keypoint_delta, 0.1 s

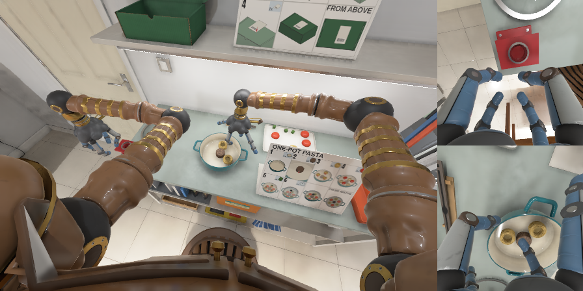R 103 709 559, -1 100 1, -73 0 -69, 62, tips 0 -41 179, 143 0 161, 0 41 179, -146 0 158. L -572 648 458, 0 100 0, 93 0 36, 54, tips 0 37 179, 36 0 179, 0 -36 179, -36 0 179. Base. Camera 818, 0 81 58, 100 0 0

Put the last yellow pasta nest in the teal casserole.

R538500536504499504493501503t500499500i503500497m500501500r500500500 L500500500504500501496500498t500500500i500500500m500500500r500500500 B500500500
